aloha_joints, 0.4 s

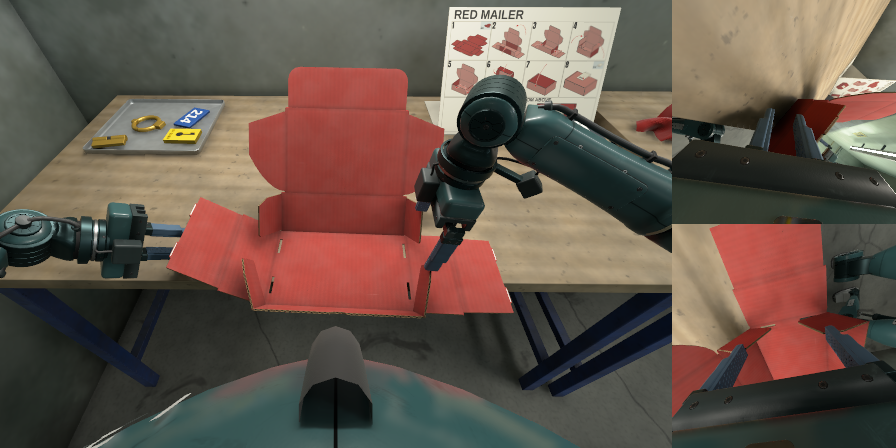R joints 63 40 -61 110 75 -100 155, 434 -145 886, 3 11 -99, -100 5 -3, 110. L joints 31 74 -53 101 -49 37 -150, 458 260 828, 39 -76 -53, 47 -33 82, 28. Torso joints 339. Base. Head 0 48. Camera 108 0 1266, 67 0 -74, 0 -100 0
[0.544, 1.287, -0.932, 1.769, -0.855, 0.646, -2.624, 0.26, 1.101, 0.699, -1.059, 1.918, 1.316, -1.752, 2.713, 1.00, 0.339, 0.000, 0.000, 0.000, -0.001, 0.837]

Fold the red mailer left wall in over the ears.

[0.548, 1.286, -0.933, 1.768, -0.859, 0.649, -2.619, 0.26, 1.080, 0.697, -1.070, 1.906, 1.312, -1.740, 2.706, 0.64, 0.339, 0.000, 0.000, 0.000, 0.000, 0.836]
